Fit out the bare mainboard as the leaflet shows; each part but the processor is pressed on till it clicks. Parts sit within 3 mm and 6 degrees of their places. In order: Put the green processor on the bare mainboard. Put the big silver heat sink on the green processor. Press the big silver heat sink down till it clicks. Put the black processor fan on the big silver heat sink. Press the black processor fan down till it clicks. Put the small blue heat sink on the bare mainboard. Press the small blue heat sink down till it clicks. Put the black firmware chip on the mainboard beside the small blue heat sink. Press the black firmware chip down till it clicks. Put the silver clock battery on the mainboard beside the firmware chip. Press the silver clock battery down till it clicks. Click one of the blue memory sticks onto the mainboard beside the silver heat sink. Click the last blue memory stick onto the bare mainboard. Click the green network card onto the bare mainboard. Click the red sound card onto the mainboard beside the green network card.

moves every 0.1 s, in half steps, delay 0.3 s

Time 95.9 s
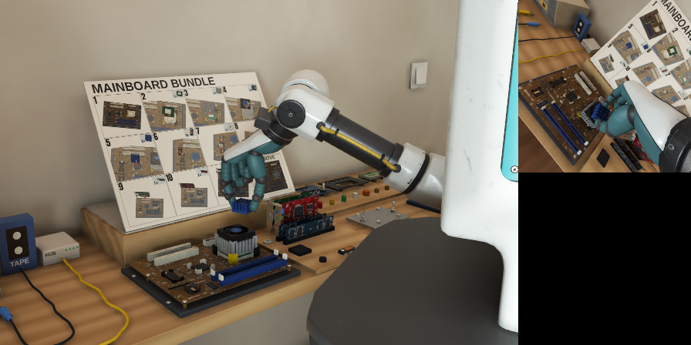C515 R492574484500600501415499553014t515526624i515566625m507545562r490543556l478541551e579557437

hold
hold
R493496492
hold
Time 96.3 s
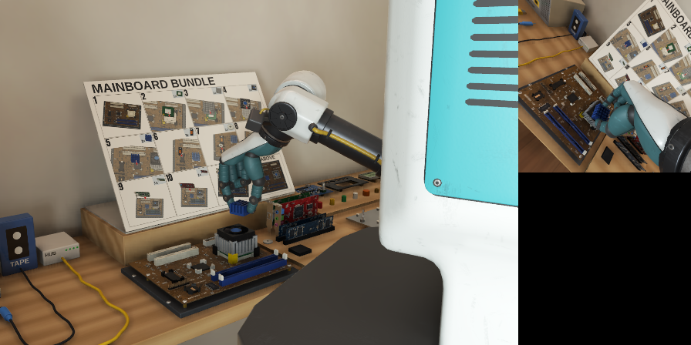C515 R493575485500600500417499556014t515526624i515566625m507545562r490543556l478541551e579556435

hold
hold
hold
hold
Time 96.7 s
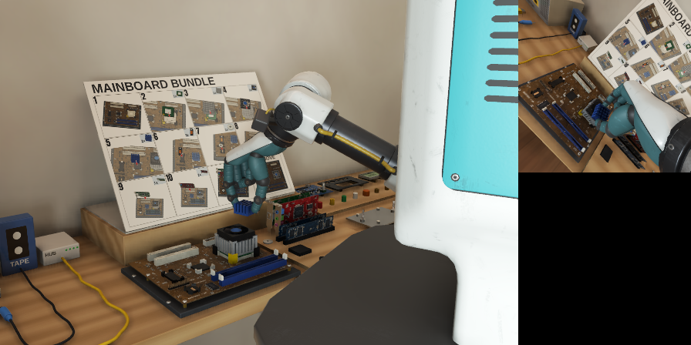C515 R493575484499600500417499556014t515526624i515566625m507545562r490543556l478541551e578557435

hold
R479512488500508500500
R457528481500518500500
R436546470502526499500
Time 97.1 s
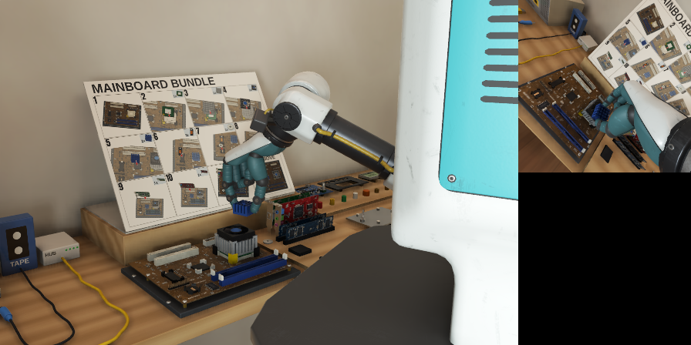C515 R493575485499600500417499556014t515526624i515566625m507545562r490543556l478541551e578557435

R426556465502532499500
R428560466502532499500
R441556472502528499500
R464546481502518499500
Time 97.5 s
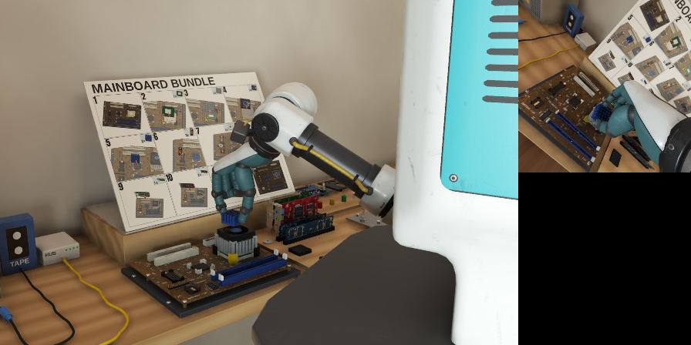C515 R484582481499600500425499566014t515526624i515566625m507545562r490543556l478541551e558568419

R483536489502510499500
R496520495
hold
hold
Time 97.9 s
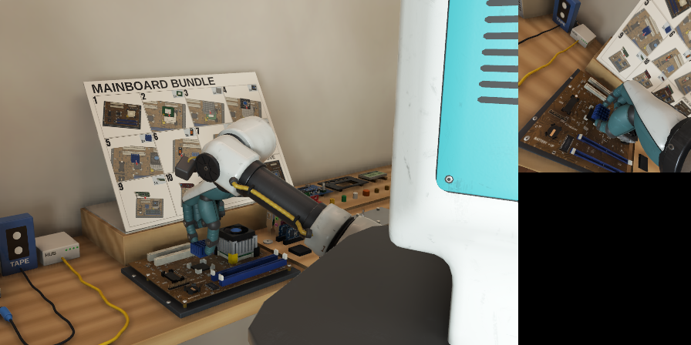C515 R474593476500600501437499578014t515526624i515566625m507545562r490543556l478541551e546571407

hold
hold
hold
hold
R502496499
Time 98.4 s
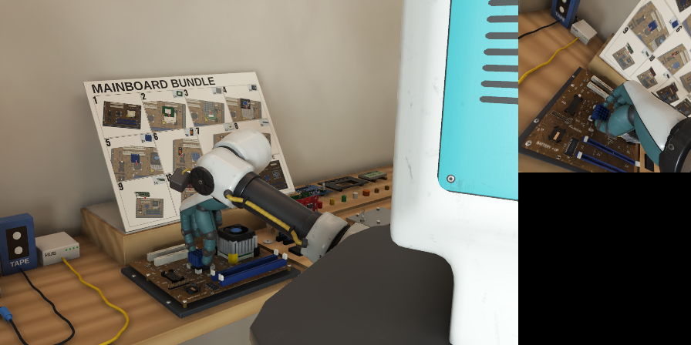C515 R474595476500600501438499578014t515526624i515566625m507545562r490543556l478541551e546571406

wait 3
R501498497
R502500499
R502502499
R502502499
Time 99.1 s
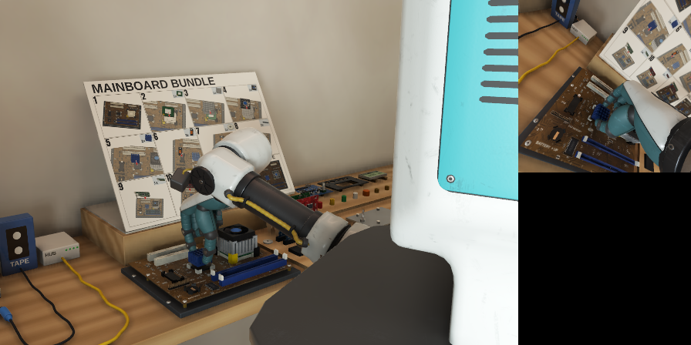C515 R474595476500600501438499578014t515526624i515566625m507545562r490543556l478541551e546571407

R499504498
R499504498
hold
hold
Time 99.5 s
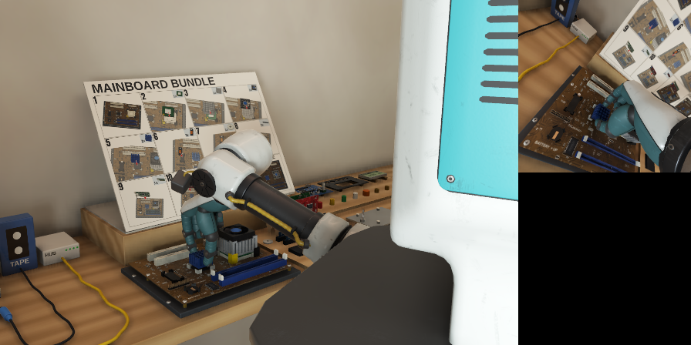C515 R474596477500600501438499578014t515526624i515566625m507545562r490543556l478541551e547571407

R501498497
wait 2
Rt500507498i501493498
Rt499500500i500499500
Rt500498500i500502500
Rt500496500i500504500
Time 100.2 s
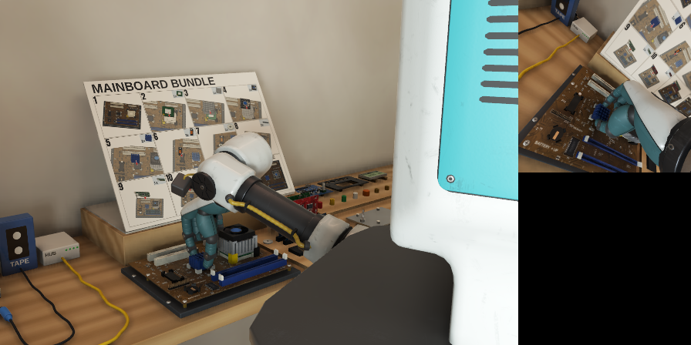C515 R474597477500600501438499578014t515526624i515566625m507545562r490543556l478541551e547571406

hold
hold
Ri500502500m500499505r500498504l500500503
Ri500502500m500498507r500499504l500499503
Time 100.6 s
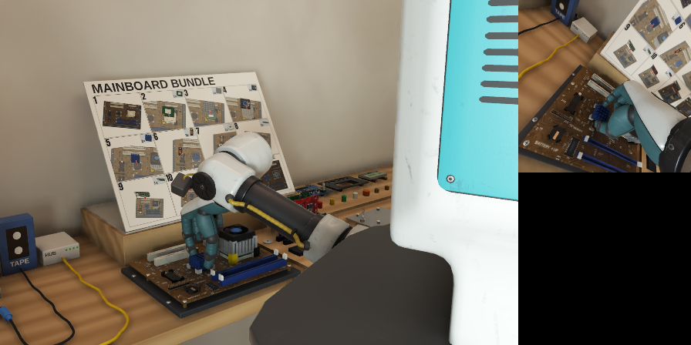C515 R474597477500600501438499578019t515523624i515569625m507545562r490543556l478541551e547571406

R499490498m500498508r500498507l501498506
R499480498m500500506
R501472497m500500505r500500504l500500503
R502474495501500502500r500500502l500500502
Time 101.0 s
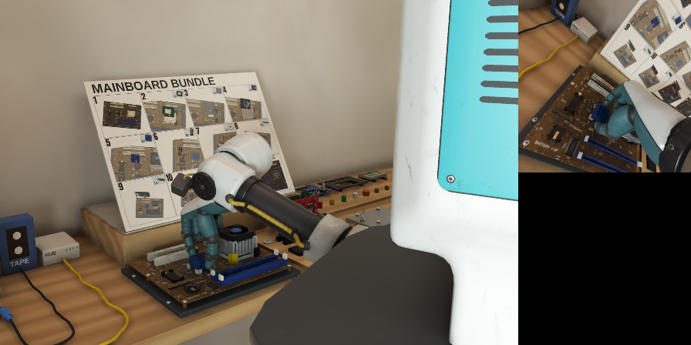C515 R474597477500600501438499578021t515521624i515571625m507543568r490541559l478541554e547571406

R507480489501500504500r500500502l500500502
R516488479504500505500
R520492474504500505500r500500502
R522498473504500505500
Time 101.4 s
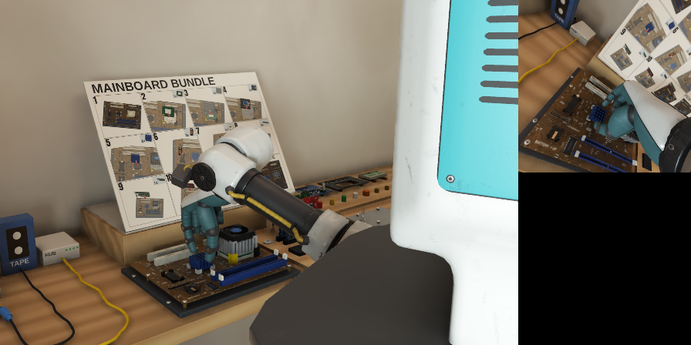C515 R474593476499600502438498578021t515521624i515572625m507543573r490541564l478540558e547571407

R516502479504500505500
R510506488
R502510495
R501514497
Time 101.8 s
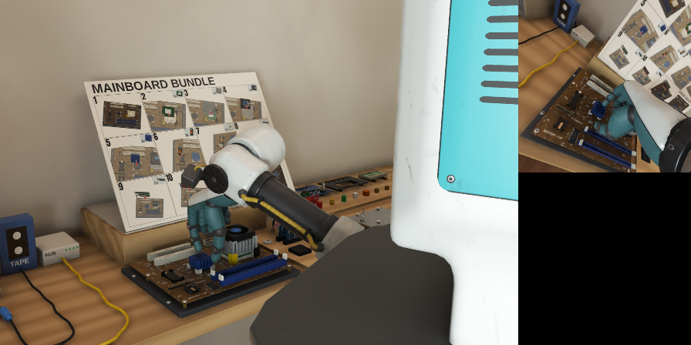C515 R478592472496600504438494578021t515521624i515572625m507543574r490541566l478540559e553573402

R501516496
R501522496
R501528496
R502534495
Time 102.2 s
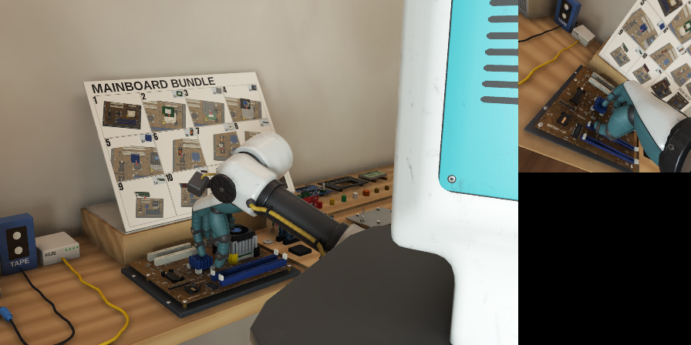C515 R479594471494600506438492578021t515521624i515572625m507543574r490541566l479540559e554574401

R502536495496500495500
R502536495i500501501
hold
hold
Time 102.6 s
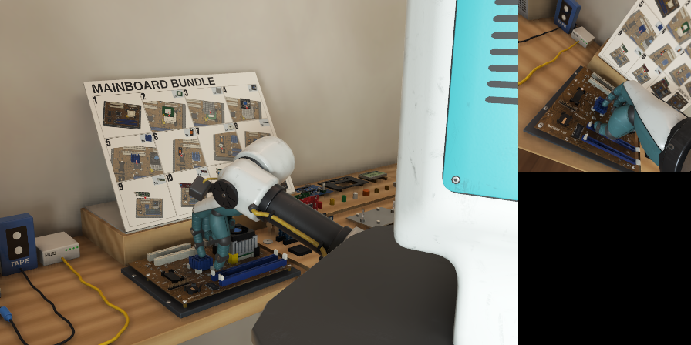C515 R479594471492599508438489578021t515521624i515571625m507543574r490541566l479540559e555574400

R508496499496498495500
R514462503497494499500i500502502
R526444514500476500500
R536448519501458497500i500499500
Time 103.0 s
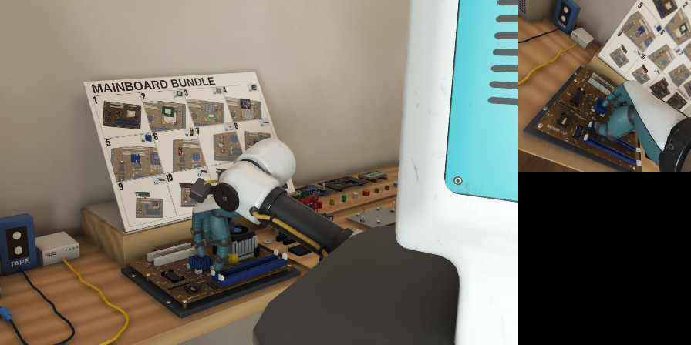C515 R479594471492599508438489577022t515521624i515573625m507543574r490541566l479540559e556574400

R545462520501446496500
R550468520499444496500i500499499
R550472520499444496500
R550474520499444496500
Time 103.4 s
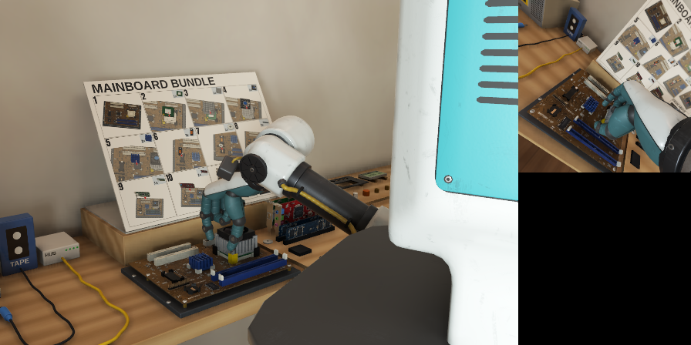C515 R486586475492599507421489560021t515521624i515572626m507543574r490541566l479540559e571569416

R548478521499444496500
R549478523499444496500
R549478525499444496500
R549478525501446496500
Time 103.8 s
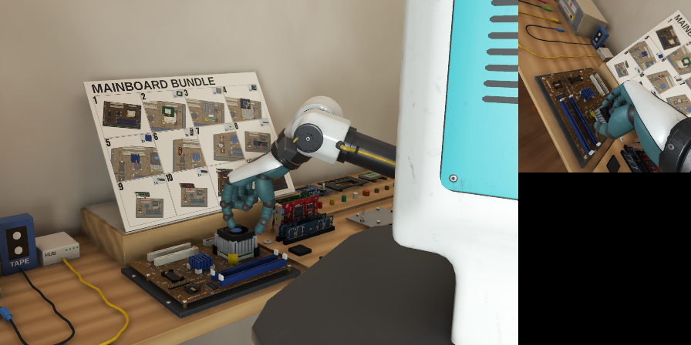C515 R496581479493600503403492525021t515521624i515572625m507543574r490541566l479540559e594548438

R549478525501446496500
R547478524499450496500
R528484513497468499500
R510492503
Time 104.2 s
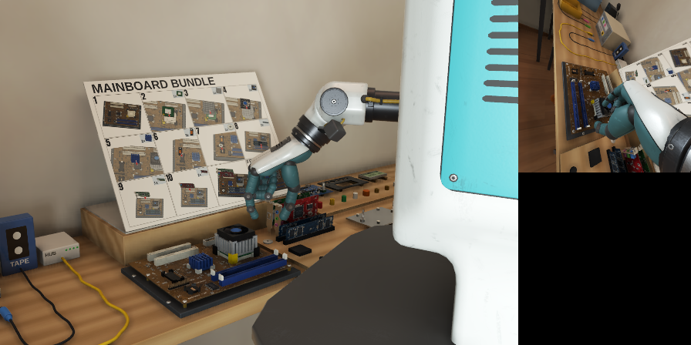C515 R507578484496600501401496486021t515521624i515572625m507543574r490541566l479540559e602522451

R501496497500496500500
hold
hold
hold
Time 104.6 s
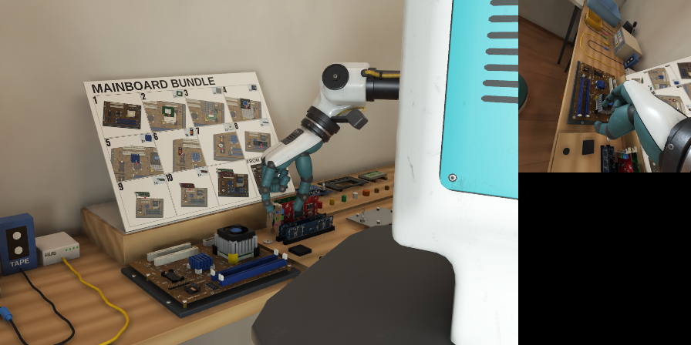C515 R510576486496600500404496472021t515521624i515572625m507543574r490541566l479540559e601518453

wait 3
R497498497
hold
R499498498
hold
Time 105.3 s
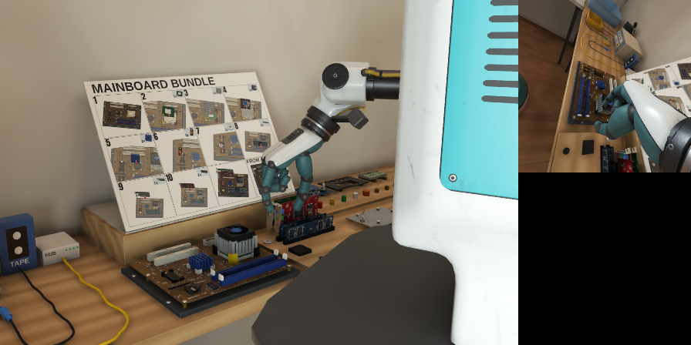C515 R510576486496600500404496472021t515521624i515572625m507543574r490541566l479540559e601519453

hold
Rt500499501i500502501
Rt500492502i499510502
Rt500481502i499522501
Rt500472499i500528498
Rt501474497i501523496
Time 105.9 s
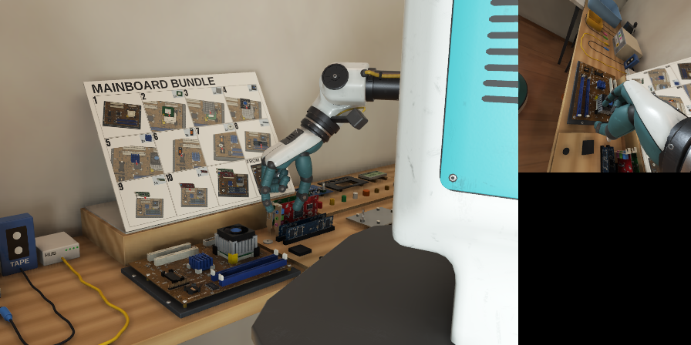C515 R510576486496600500404496472022t515521624i515572626m507543574r490541566l479540559e601519453

Ri501513497
hold
hold
hold
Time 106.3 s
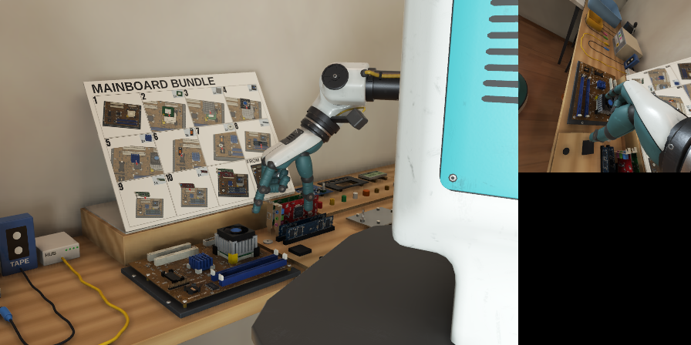C515 R510576486496600500404496472066t515492624i515602624m507543574r490541566l479540559e601519453

R517508507500494500500t499515501i500489502
R540520516500488500500t500516501
R566536530501478497500t500514499i500488501
R582546539501472497500t500509493i500489493
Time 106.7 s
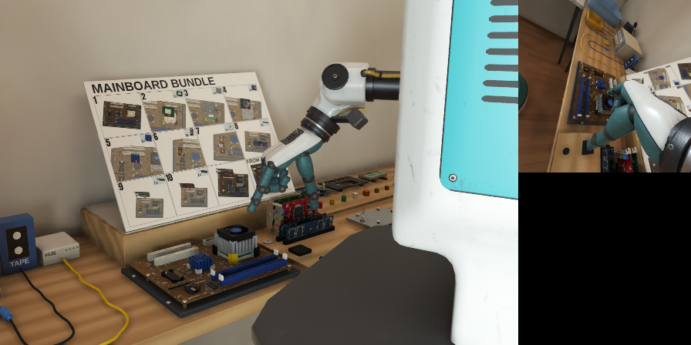C515 R510576486496600500404496471071t515488623i515605624m507543574r490541566l479540559e601518453

R592554544501468497500t500511486i500489490
R594556543501468497500t501510485i501488483
R583556536501468496500t500506492i500493492
R570556530501472496500t499503498i500497498m500500499r500500499
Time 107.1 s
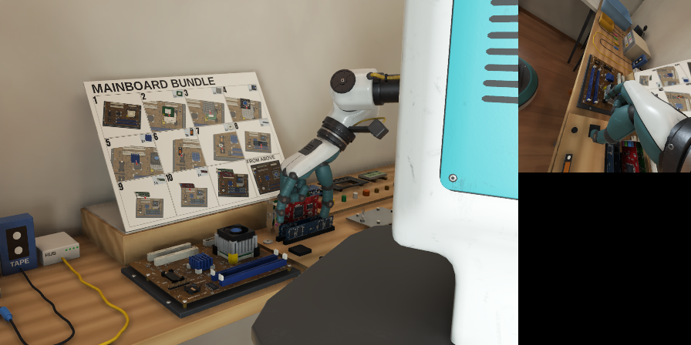C515 R524585493497600500410497457043t515507621i515587623m507543574r490541566l479540559e602518453

R542550517501482497500t500503497i500498497m500501501r500499500
R518538504501490497500t500501499i500499498m500501500r500500499
R506520498t501504499i501496498m500500498r500500497l500500498
R501506497t500500498i500499498m499500500r499500500l500499500
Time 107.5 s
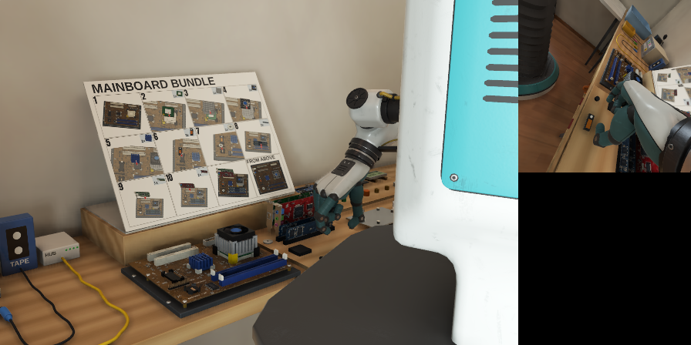C515 R541597501499600499420498440030t515515610i515579612m507543573r490541566l479540559e595529451

Rt500501499i500499499
Rt500503499i500498499m500500498r500500499l501500499
Rt500499499i500501499m500500501r500500501l501500501
hold
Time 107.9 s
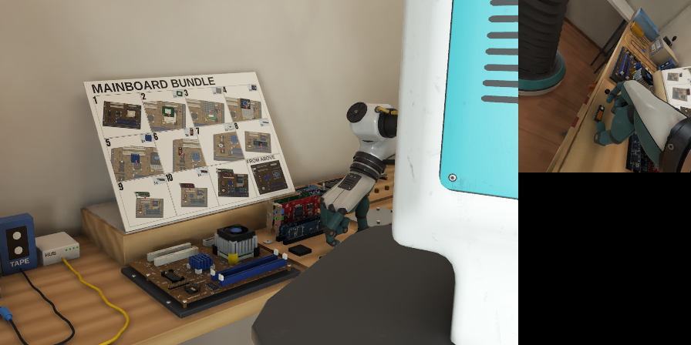C515 R542601501499600500422499437026t516518608i516575609m506543573r490540565l478539558e593532451

hold
R499494498t500499500
hold
hold
hold
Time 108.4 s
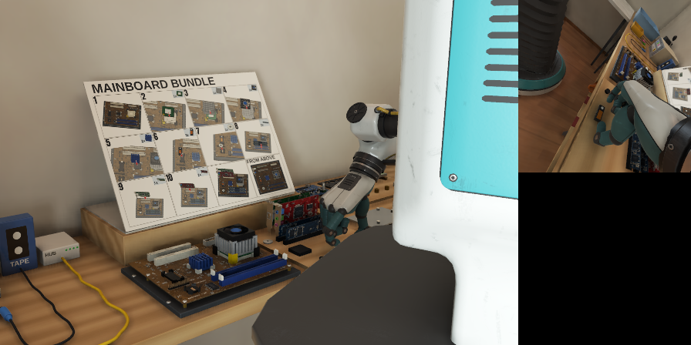C515 R542601501500600500422499437028t516517606i516576607m506544574r490540566l479539560e593532451

R499508498
R499518498
R497522497
R499516496500500500500
R499508496
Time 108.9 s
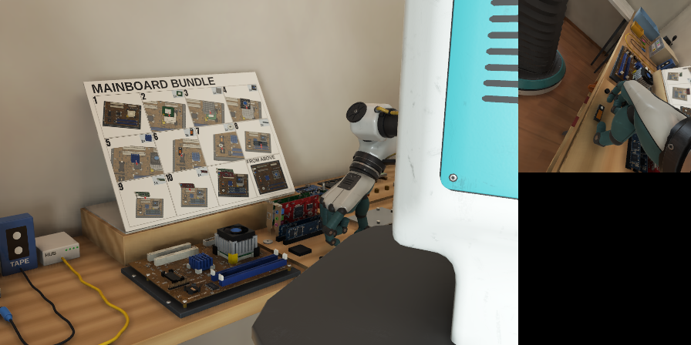C515 R542602502499600500422499437028t516517606i516576607m506544574r490540566l479539560e592534450

hold
hold
hold
Rt501505500i501495500
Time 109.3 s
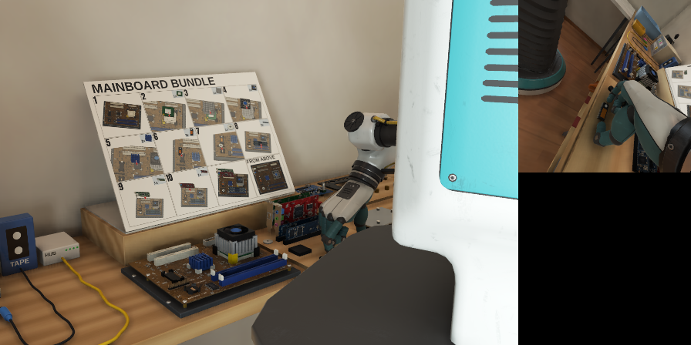C515 R542606501499600499422499437028t516517606i516576607m506544574r490540566l479539560e590536450

hold
hold
Rt500502500i500495500
Ri500495500
Rt500499500i499500500
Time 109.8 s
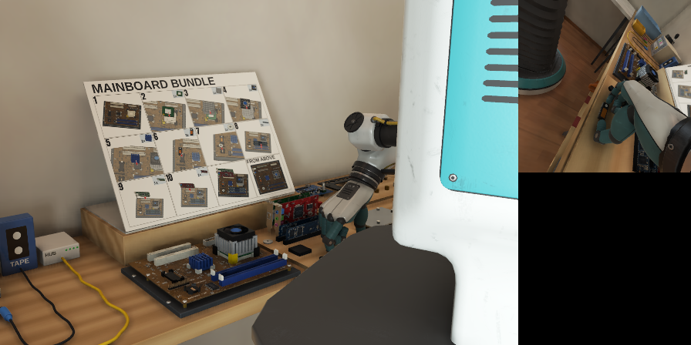C515 R542606501499600500422499437021t517522606i517572607m506544574r490540566l479539560e590536450

Ri500499499m500500499r500500499l500500499
Rt500503499i501497499m500500497r500500497l500500497
R499490496t500503499i501496499l501500497
R494478494t500505499i501495499m500500497r500500497
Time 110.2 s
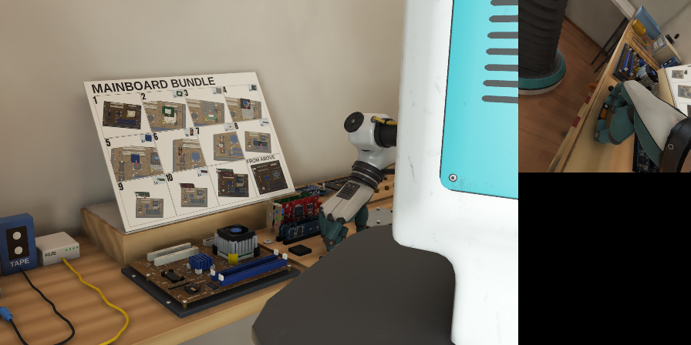C515 R542606501499600500422499437021t517521607i517570607m506544574r490540566l479539560e590536450

R479466488500510500500i500495499m500500497r500500497l501501497
R458462479500524500500m500500497
R435462468500540500500m500500497r500500497
R415464458500550500500i501494498m500500497r500501497l500500498
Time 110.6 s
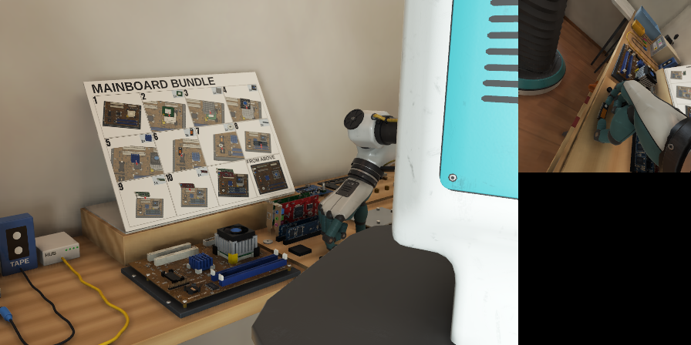C515 R540602501499600500421499439019t517522607i517569607m506544570r490540562l479539556e592534450

R405466453501556502500
R400468451501558502500m500500497r500501497l500500498
R397470450501558502500
R397470450501558502500t500504498m501500497r500501498l500501498
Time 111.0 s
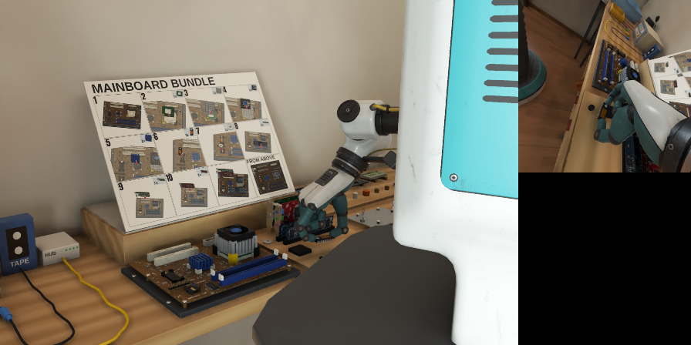C515 R524596494500600500405500467019t517523607i517569608m506544567r490541559l479540553e601528449

R398468454501558502500
R401468455500558500500
R402470457500556500500m500501499r500501499l500501499
R404472458500556500500
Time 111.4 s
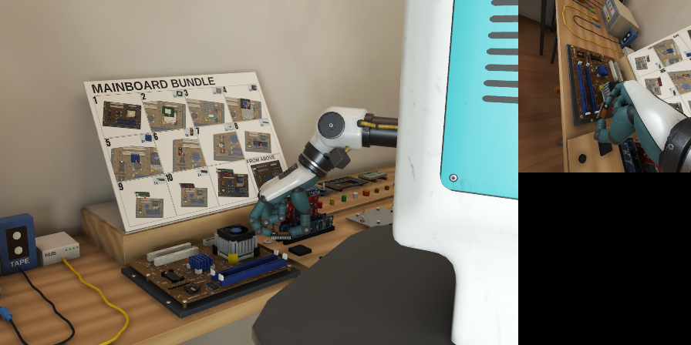C515 R504590484499600500400499507019t517523607i517569608m507544564r490541557l478541551e596542442

R407474459502554499500
R409478458502554499500
R410488456502554499500
R415516458499554498500
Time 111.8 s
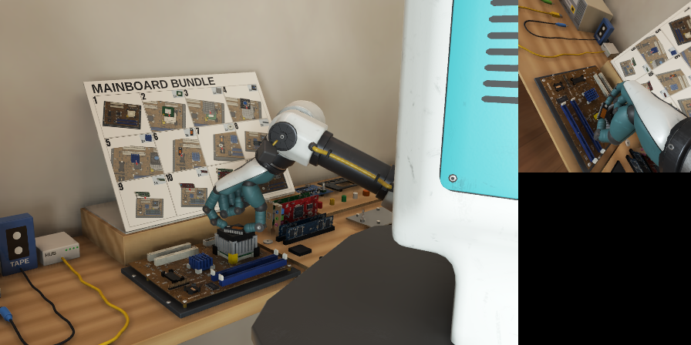C515 R485585476499600500410499544019t517523607i517569608m507545563r490542556l478541551e568566424

R425544461499552498500
R453562474501534497500
R481564488
R499554498
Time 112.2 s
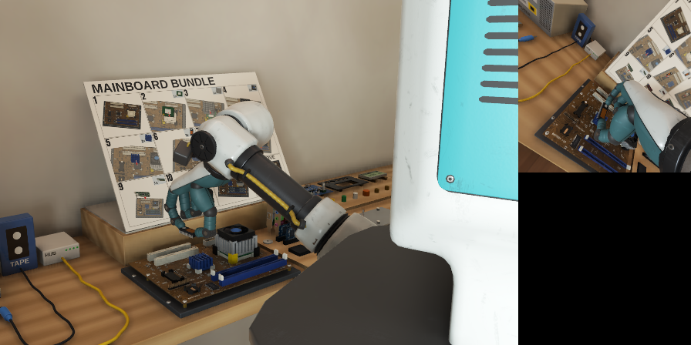C515 R467587468499600500433499575019t517523607i517569608m507545563r490542556l478541551e539570402

R502538499
R501518497
hold
hold
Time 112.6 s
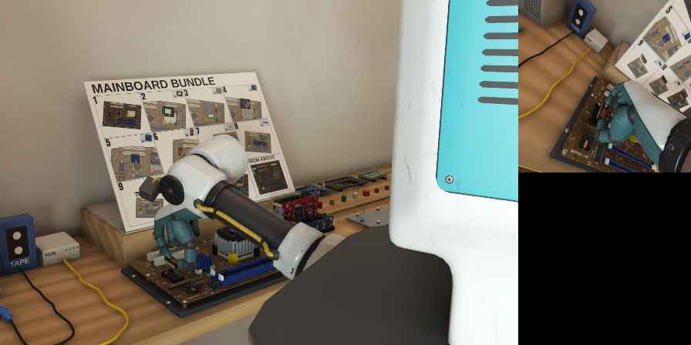C515 R465598467500600501438499578019t517523607i517569608m507545563r490542556l478541551e538571397

hold
hold
hold
hold
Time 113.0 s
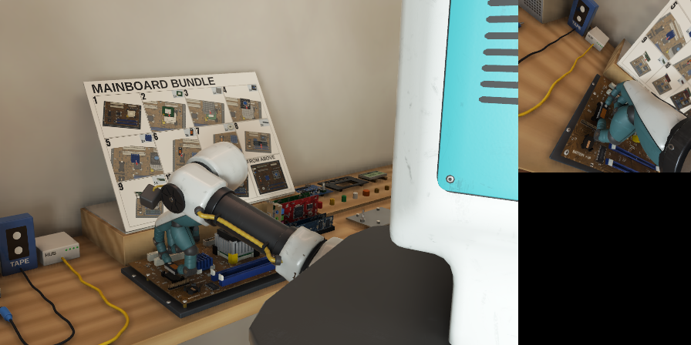C515 R465599467499600501438499578019t517523607i517569608m507545563r490542556l478541551e538571397

R501498497
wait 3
R499500498
R497504499498498501500
R497506499
hold
R499502498
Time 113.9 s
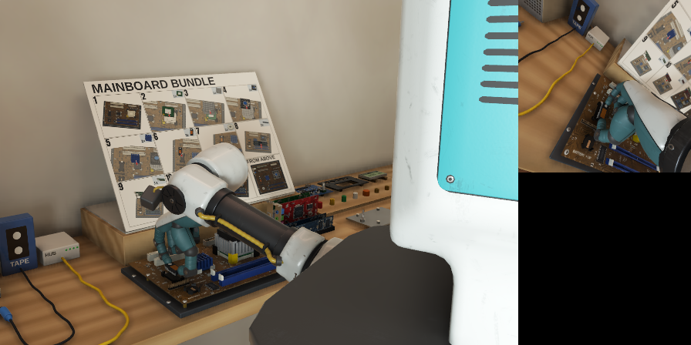C515 R464600467499600500437499578019t517523607i517569608m507545563r490542556l478541551e538571397

R499504498
hold
hold
hold
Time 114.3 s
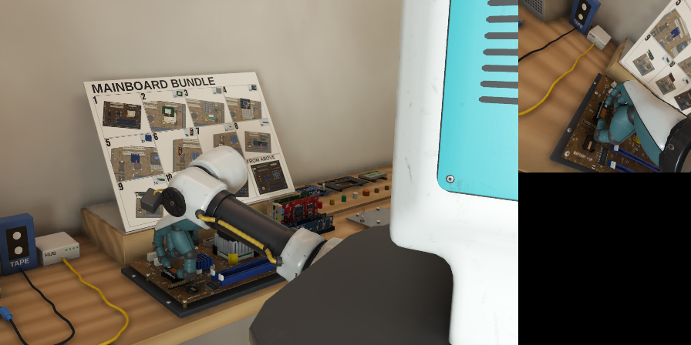C515 R464601467499600500437500578019t517523607i517569608m507545563r490542556l478541551e538571397

hold
Rt500503499i501496499
Rt500501500i500498500
Rt500499500i500501500
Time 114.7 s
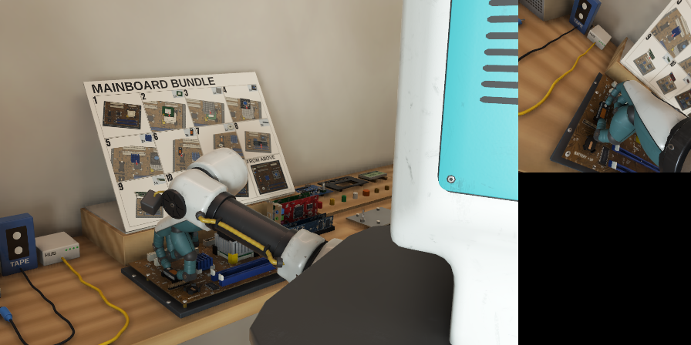C515 R464602467499600500437500578019t517523607i517569608m507545563r490542556l478541551e539571397

Rt499496500i499503500
Rt499496500i499504500
Ri500503500
Rt500498500
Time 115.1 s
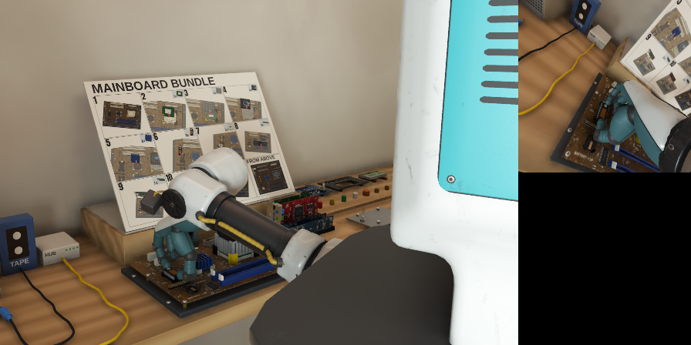C515 R464601467499600500437500578021t517521607i517570608m507545563r490542556l478541551e538571397

Rt500498500
R501496497
R502488495
R504480492
R510480486t500501500i499501499m500499503r500499502l500499501
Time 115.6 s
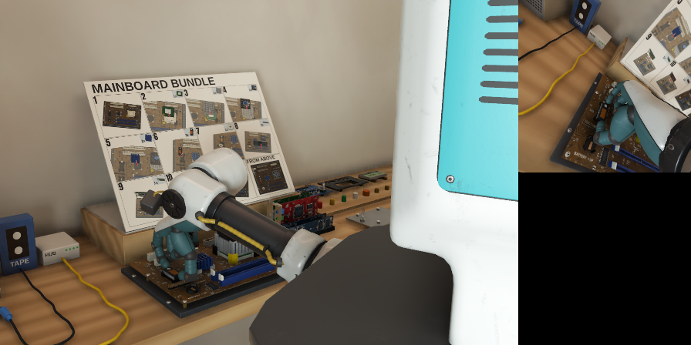C515 R464602467499600500437500578026t517518606i517573608m507545563r490542556l478541551e538571397

R516488479i500501500m500499506r500497503l501498505
R517496477m500500507r500498506l500499504
R515498478t500501500m500500506l501498504
R509502484501500497500m499500506r500500503l500499504
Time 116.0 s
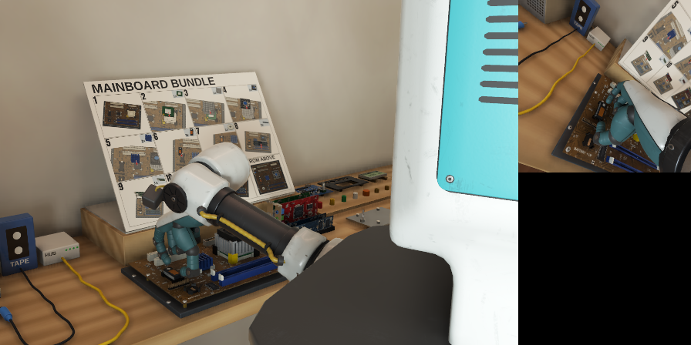C515 R466599465499600500437500578025t517519607i516574607m507544565r490541557l478540552e540572395

R506506492r500500502l501499504
R501510496r500500502l500501503
R501512497m500500501r500500502l501500502
R503516497i499500500r500500502l500500501
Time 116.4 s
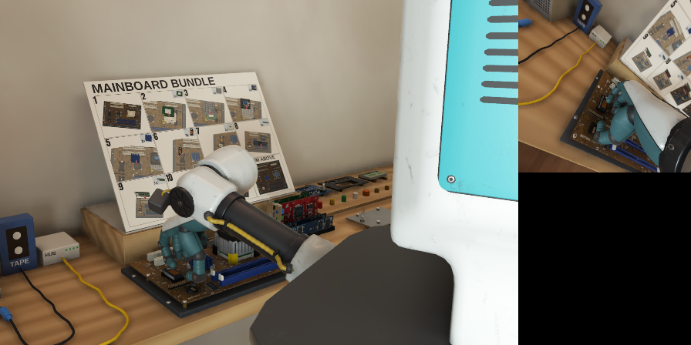C515 R468600462500600500437500578025t517519607i517574608m506544573r490540562l478539557e541572392

R502520495r500500502
R502524495i499501502
R504528494
R504532494i499502505
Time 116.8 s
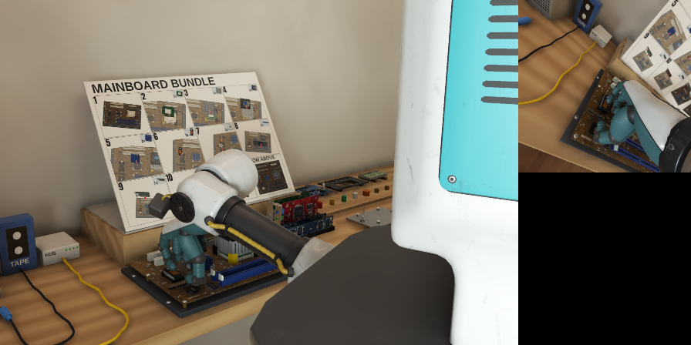C515 R468601462499600502437498578024t517520607i517573605m506543574r490540565l479539559e542573392

R506536492
R506536492i498503507
R506536492494500494500i498504508
R506534492i498505508
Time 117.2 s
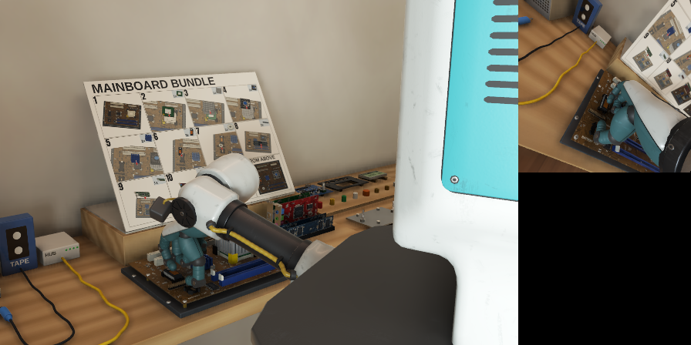C515 R468602462497600503437496578023t517520607i517572603m506543574r490540566l479539559e542573392

Ri498506509
hold
R505514496495502493500t500504500i499498505
R506474506499504498500i500497504
R513444531500516500500t500505500i500496502
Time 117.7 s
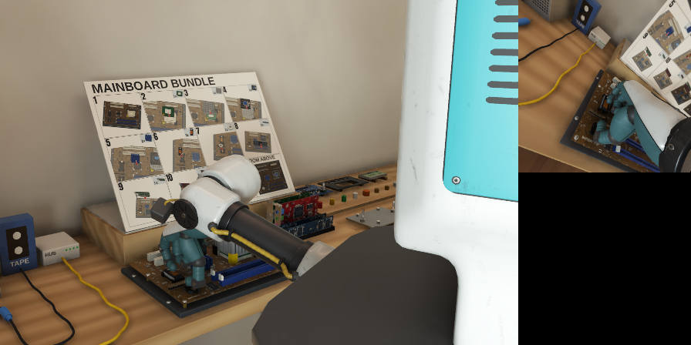C515 R468602462496600503437495578023t517520607i517572604m506543574r490540566l479539559e543573392

R521426565500536500500t500501499i500499499
R530430585497552499500t500503499i500497498m500500499r500501499l500501499
R536440593497558499500t500502500i500499500m500500501r500500501l501500500
R537446597497558499500t500499500i500497500m501500500r499500500
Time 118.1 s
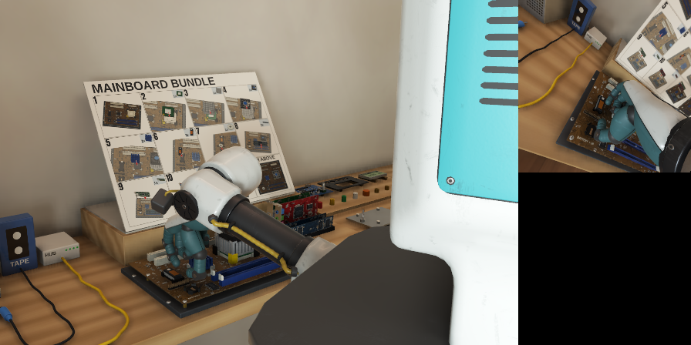C515 R469595467496600503444495583018t517524607i517569608m506543574r490540566l479539559e541572397

R538448599499558498500t500500501i500500501m500500501r500500501l500500501
R536450595499556498500
R534456583499550498500i500501500
R525466559499538498500
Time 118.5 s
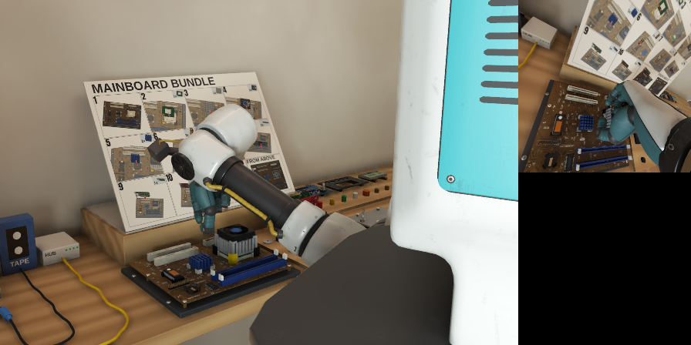C515 R477584486498600502480498598016t517525606i517567608m506543574r490540566l479539559e537565414

R514482527
hold
hold
hold
